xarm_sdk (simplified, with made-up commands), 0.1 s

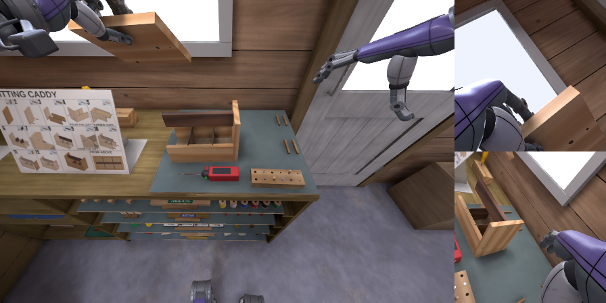R 441 -246 336, 1 0 -100, 82 57 0, 96, tips 15 -36 106, 21 130 107, 4 131 108, -12 131 104. L 530 204 434, 74 -20 -64, -62 17 -77, 12, tips 16 -33 125, 24 -61 125, 2 -58 124, -11 -43 56. Base. Head 1 49. Camera 159 2 501, 66 1 -75, 1 -100 0
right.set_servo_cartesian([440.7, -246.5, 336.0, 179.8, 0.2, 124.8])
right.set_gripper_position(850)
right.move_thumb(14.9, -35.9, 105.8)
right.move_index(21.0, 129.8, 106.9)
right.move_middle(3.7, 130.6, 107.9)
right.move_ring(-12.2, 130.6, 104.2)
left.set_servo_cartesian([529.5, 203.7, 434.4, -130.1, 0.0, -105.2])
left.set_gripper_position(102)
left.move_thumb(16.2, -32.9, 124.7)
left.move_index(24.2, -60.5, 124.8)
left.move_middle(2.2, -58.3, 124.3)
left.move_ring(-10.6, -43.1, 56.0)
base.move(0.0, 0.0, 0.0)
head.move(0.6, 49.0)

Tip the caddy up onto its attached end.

right.set_servo_cartesian([442.0, -247.6, 335.3, 179.8, 0.2, 124.8])
right.move_thumb(14.9, -35.8, 105.7)
right.move_index(21.4, 129.4, 107.0)
right.move_middle(3.7, 130.7, 107.9)
left.set_servo_cartesian([530.7, 202.5, 434.6, -130.0, 0.1, -105.2])
left.set_gripper_position(0)
left.move_thumb(17.2, -69.9, 106.7)
left.move_index(21.6, -44.7, 118.7)
left.move_middle(4.7, -42.3, 115.6)
left.move_ring(-10.6, -43.2, 56.0)
base.move(-22.3, 31.6, 0.1)
